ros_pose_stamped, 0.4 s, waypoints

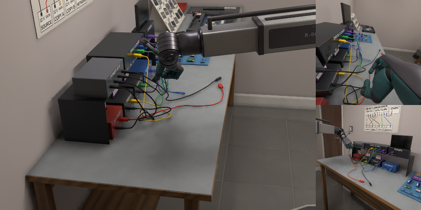R 703 145 174, 46 -4 -89, -15 -99 -4, 5, tips 17 31 104, 18 65 105, 6 36 86, -8 31 78, -18 32 70. Base. Camera 124 1388 777, 38 -80 -46, -91 -41 -4
pose: {position: {x: 0.7029, y: 0.1448, z: 0.1736}, orientation: {x: -0.968, y: 0.078, z: -0.240, w: 0.001}}
gripper: {position: 0.0047}
thumb: {thumb_x: 0.0173, thumb_y: 0.0309, thumb_z: 0.1043}
index: {index_x: 0.0178, index_y: 0.0652, index_z: 0.1050}
middle: {middle_x: 0.0063, middle_y: 0.0359, middle_z: 0.0863}
ring: {ring_x: -0.0084, ring_y: 0.0311, ring_z: 0.0779}
little: {little_x: -0.0185, little_y: 0.0321, little_z: 0.0702}
base: {forward: 0.0000, left: 0.0000, turn_left: 0.000}

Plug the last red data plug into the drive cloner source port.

pose: {position: {x: 0.6603, y: 0.0102, z: 0.1358}, orientation: {x: -0.937, y: 0.247, z: -0.243, w: -0.041}}
gripper: {position: 0.0046}
thumb: {thumb_x: 0.0173, thumb_y: 0.0308, thumb_z: 0.1048}
index: {index_x: 0.0177, index_y: 0.0648, index_z: 0.1048}
middle: {middle_x: 0.0062, middle_y: 0.0354, middle_z: 0.0863}
ring: {ring_x: -0.0084, ring_y: 0.0308, ring_z: 0.0768}
little: {little_x: -0.0182, little_y: 0.0323, little_z: 0.0706}
